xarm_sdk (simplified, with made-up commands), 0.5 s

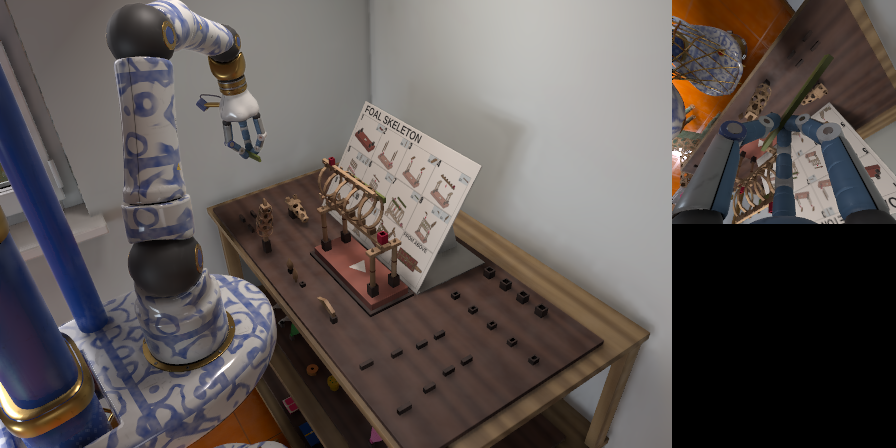R 398 321 272, 7 -2 -100, 99 9 7, 3, tips 0 -13 147, 7 4 146, -7 4 146. Base. Camera -118 -703 833, 48 66 -57, 78 -62 -6
arm.set_servo_cartesian([397.9, 320.9, 272.5, 175.9, 1.3, 94.9])
arm.set_gripper_position(19)
arm.move_thumb(0.0, -12.6, 147.1)
arm.move_index(6.7, 4.4, 145.7)
arm.move_middle(-7.0, 4.2, 146.3)
base.move(0.0, 0.0, 0.0)

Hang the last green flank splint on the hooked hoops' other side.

arm.set_servo_cartesian([387.1, 293.9, 273.1, 176.3, 3.1, 116.7])
arm.set_gripper_position(0)
arm.move_thumb(0.0, -2.6, 143.1)
arm.move_index(3.2, -2.9, 142.3)
arm.move_middle(-3.4, -2.0, 143.0)
base.move(0.0, -0.2, 0.0)
